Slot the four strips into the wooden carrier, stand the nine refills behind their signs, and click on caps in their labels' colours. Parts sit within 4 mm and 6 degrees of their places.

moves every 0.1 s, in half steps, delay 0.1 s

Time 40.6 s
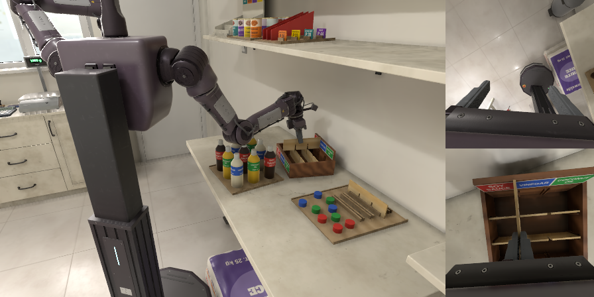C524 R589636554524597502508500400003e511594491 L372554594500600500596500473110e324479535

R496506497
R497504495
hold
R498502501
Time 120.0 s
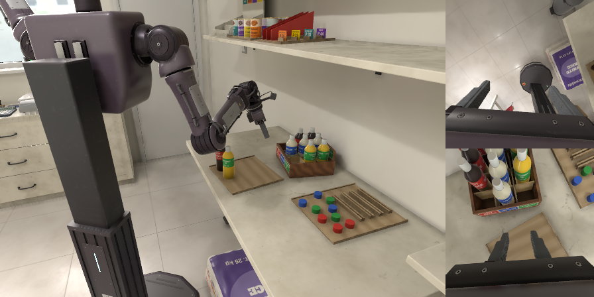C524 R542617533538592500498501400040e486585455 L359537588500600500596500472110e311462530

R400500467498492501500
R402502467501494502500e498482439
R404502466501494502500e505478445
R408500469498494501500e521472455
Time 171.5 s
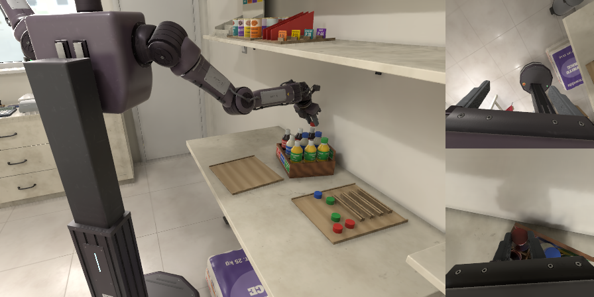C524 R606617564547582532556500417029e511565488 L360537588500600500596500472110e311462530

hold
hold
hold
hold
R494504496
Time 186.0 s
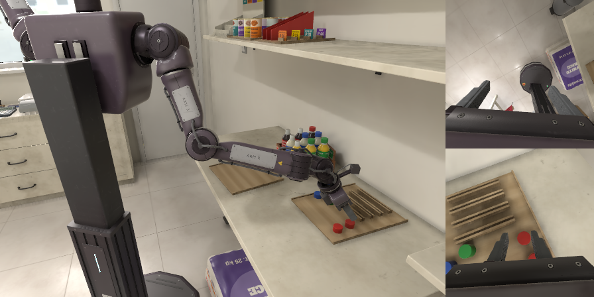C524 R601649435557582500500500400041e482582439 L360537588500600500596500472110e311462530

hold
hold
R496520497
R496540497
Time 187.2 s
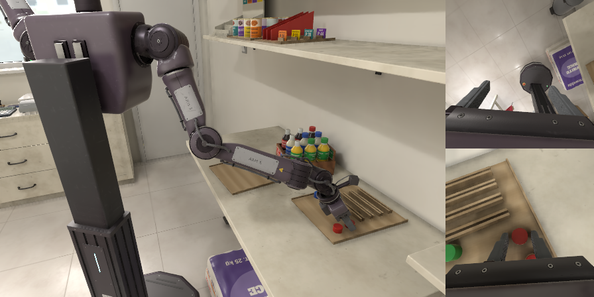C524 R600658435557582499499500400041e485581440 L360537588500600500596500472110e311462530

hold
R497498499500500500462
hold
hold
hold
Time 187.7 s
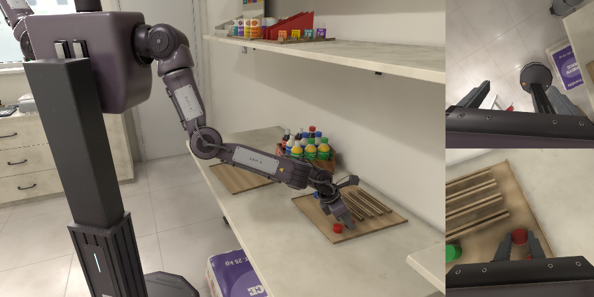C524 R600658435557582499499500400029e485581440 L360537588500600500596500472110e311462530

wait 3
R497478508
R497458521
R495450545500498500500
R492450568502496499500
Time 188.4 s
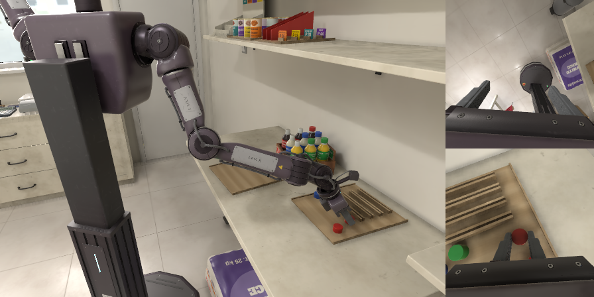C524 R600653437557582499499500400029e483582440 L360537588500600500596500472110e311462530

R490452587502496499500
R490454596500496500500
R491456597500496500500
R491454597500496500500
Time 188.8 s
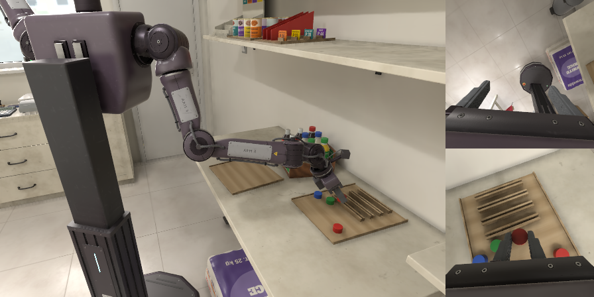C524 R599643455557582501502500400029e479585444 L359537588500600500596500472110e311462530

R490454596500496500500
R491454597500496500500
R491454597500496500500
R491454597502496499500
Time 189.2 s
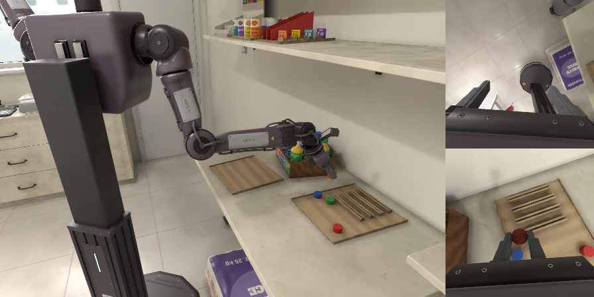C524 R597633477557582502504500400029e479586449 L360537588500600500596500472110e311462530

R491454597502496499500
R490454596500496500500
R489456598500494500500
R491458597
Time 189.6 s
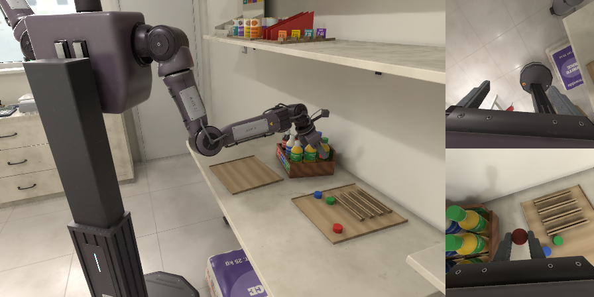C524 R595622502557582504508500400029e486585455 L360537588500600500596500472110e311462530

R490466600500496500500
R489478603500494500500
R489488607502494499500
R489494607502496499500
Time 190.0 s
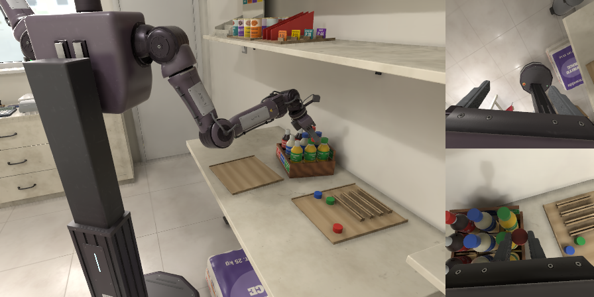C524 R594616522557582506511500401029e493582461 L359537588500600500596500472110e311462530

R490496604500496500500e540474556
R490498604500496500500e536470562
R488500601500494500500
R488500592
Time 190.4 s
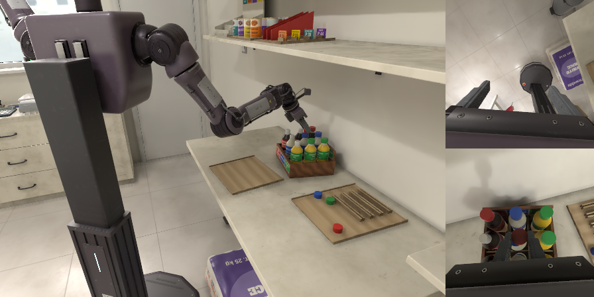C524 R592616549557582508514499401029e503575477 L360537588500600500596500472110e311462530

R491498569502496499500
R495498545
R496498520
hold
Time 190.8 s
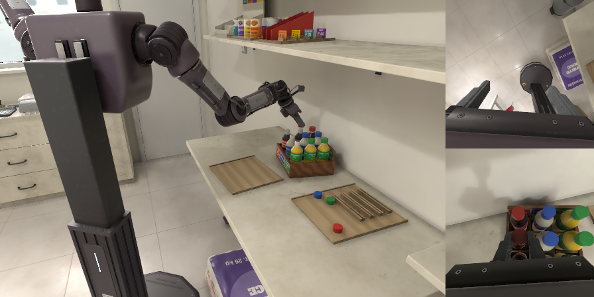C524 R591617562557582509516499401029e505572484 L359537588500600500596500472110e311462530

hold
hold
hold
hold
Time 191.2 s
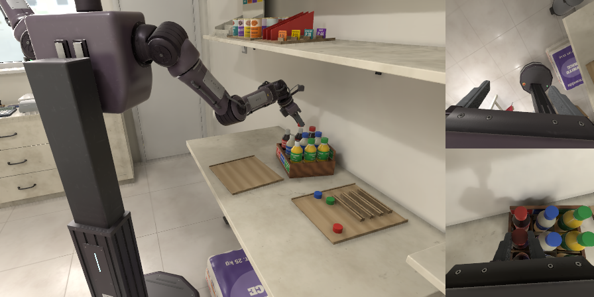C524 R591617563557582509516500401029e505572485 L359537588500600500596500472110e310462530

R499508503
R502518504
R500520500
R499520498
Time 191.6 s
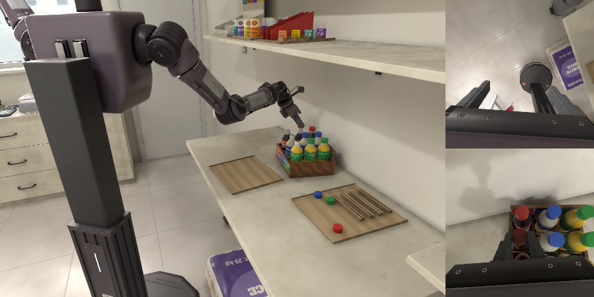C524 R591619564557582509516500401029e505571486 L359537588500600500596500472110e311462530

R496522497
R496524497
R497526499
R496534497
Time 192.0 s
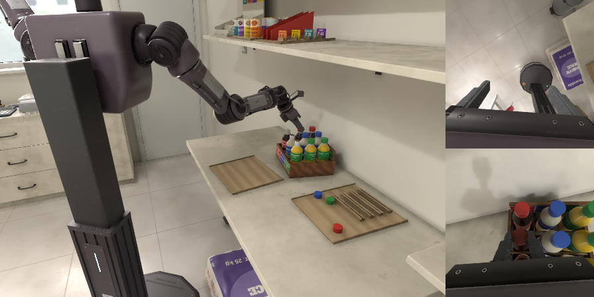C524 R591623564558581509516500401029e504571487 L359537588500600500596500472110e311462530

R496536497
hold
R499536498
hold
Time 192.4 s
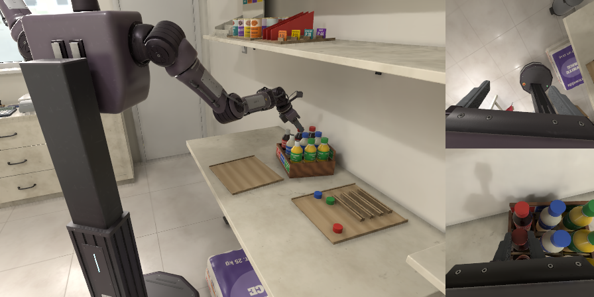C524 R591623564559580510516501401029e504571488 L358537588500600500596500472110e311462530

hold
R497520495
R497506495
R500498496
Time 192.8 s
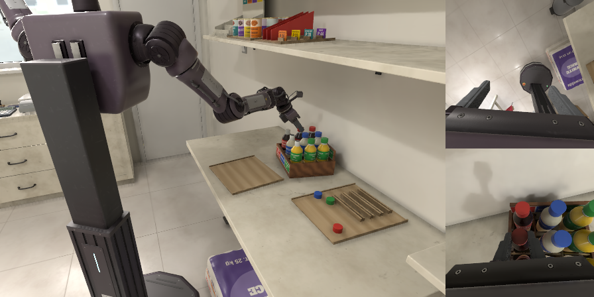C524 R591623564559580510516500401029e504571488 L359538588500600500596500472110e311462530

R497494495
R493492490
R490492489
R492496493
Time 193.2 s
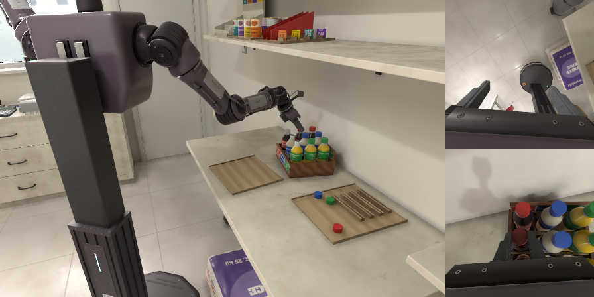C524 R591623564557582509516500401029e504572486 L360537588500600500596500472110e311462530

R496502495
R497504499
hold
hold
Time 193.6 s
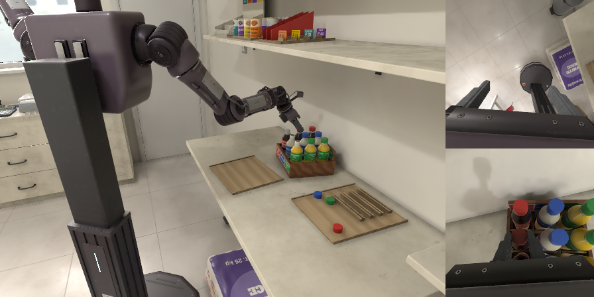C524 R590623563557582509516500401029e504572486 L359537588500600500596500472110e311462530

hold
R499502498501500502513
hold
hold
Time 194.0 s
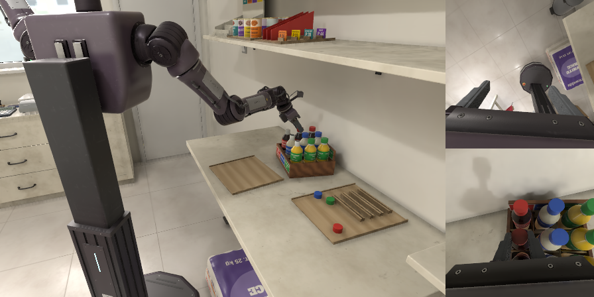C524 R590623563557582509516500401029e504572486 L359537588500600500596500472110e311462530

hold
R498494496
R497476493
R496460486
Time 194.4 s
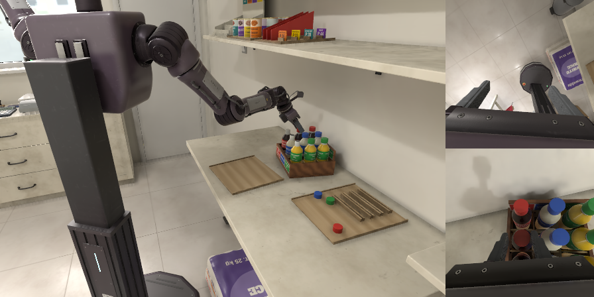C524 R590623563556582509516500401042e503572486 L360537588500600500596500472110e311462530

R492460473500502500500
R485470454
R479484428501504502500
R478496406499506503500
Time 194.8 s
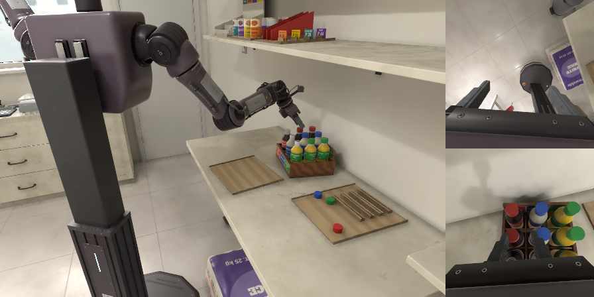C524 R588616556557582509515500401042e503575480 L359537588500600500596500472110e311462530

R480502397499506503500
R483504393499506503500
R486506391499506503500
R493506393499506503500
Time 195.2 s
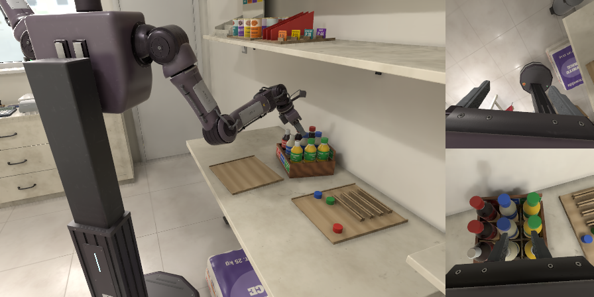C524 R584616533555583506511500401042e495581464 L359537588500600500596500472110e311462530

R498510393499508503500
R499518394499506503500
R501526395499506503500e457510470
R503532399499506503500e460508477
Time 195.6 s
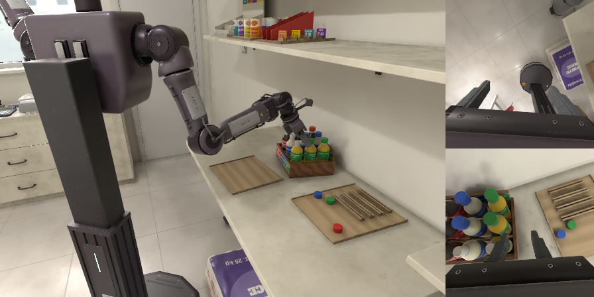C524 R583620509553585504506500400042e483585454 L359537588500600500596500472110e311462530

R506536400499506503500e463508487
R507538399499506503500e467506491
R507538399499506503500e473504495
R507536399501506502500e479502497
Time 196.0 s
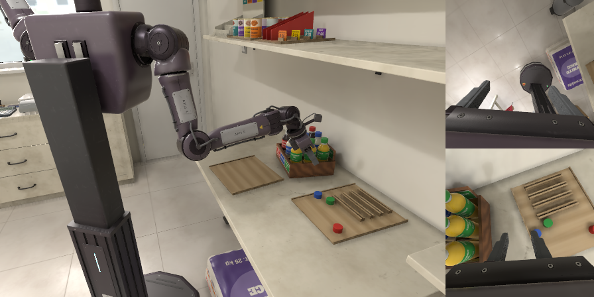C524 R585628487552586501502500400042e474587451 L359537588500600500596500472110e311462530

R509536398501506502500
R509536398499506503500
R510538400499506503500
R508538401499506503500
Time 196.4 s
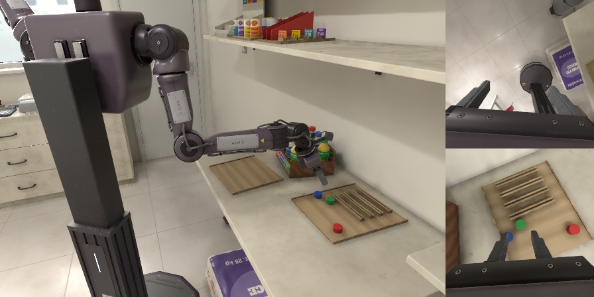C524 R587636465550587499498500400042e470588450 L359537588500600500596500472110e311462530

R507536399499506503500
R506534400501506502500
R504534405501506502500
R501532413499506503500
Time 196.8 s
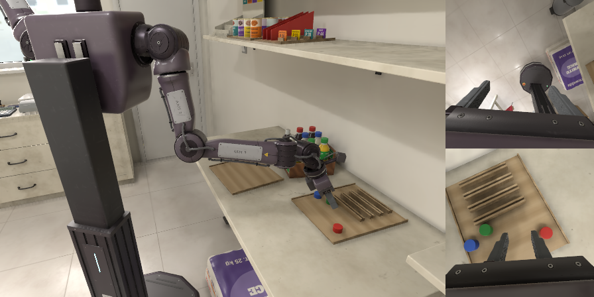C524 R588646440548588497493500400042e474587447 L360537588500600500596500472110e311462530

R500522434
R499514456500502500500
R498506477
hold
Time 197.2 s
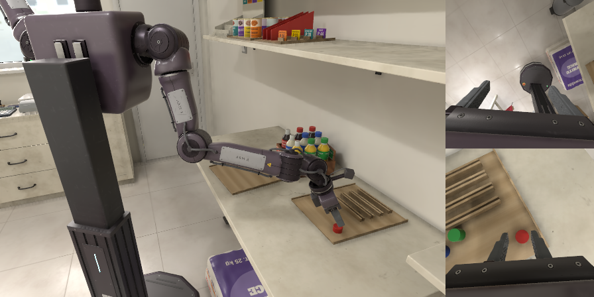C524 R589650430547588496491500400042e476585445 L360537588500600500596500472110e311462530

hold
hold
R499520498
R500540496501500502500
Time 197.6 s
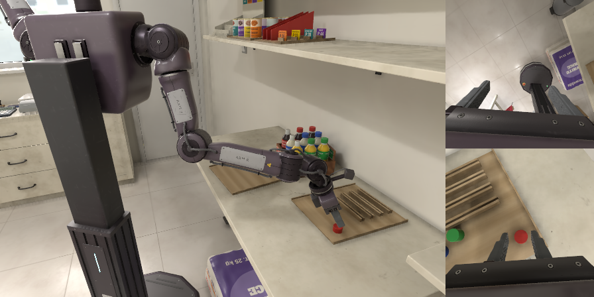C524 R589650430547588495491500400042e476585445 L359537588500600500596500472110e311462530

R498538496
R499524498
R500510500
hold
